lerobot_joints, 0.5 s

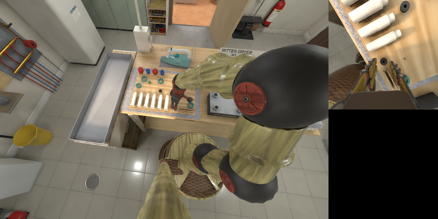R joints -21 -9 35 120 0 34 -42, 375 133 65, 0 0 -100, 89 -45 0, 41. Torso joints 214. Base. Camera 32 196 794, 38 2 -92, 6 -100 0
{"j1.pos": -21.0, "j2.pos": -8.6, "j3.pos": 34.5, "j4.pos": 120.0, "j5.pos": -0.1, "j6.pos": 34.2, "j7.pos": -42.1, "grip.pos": 31, "t1.pos": 213.7, "forward.pos": 0.0, "left.pos": 0.0, "turn_left.pos": 0.0}

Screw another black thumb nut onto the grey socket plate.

{"j1.pos": -20.7, "j2.pos": -6.4, "j3.pos": 36.6, "j4.pos": 119.4, "j5.pos": 0.1, "j6.pos": 30.4, "j7.pos": -42.6, "grip.pos": 31, "t1.pos": 213.6, "forward.pos": 0.0, "left.pos": 0.0, "turn_left.pos": 0.0}
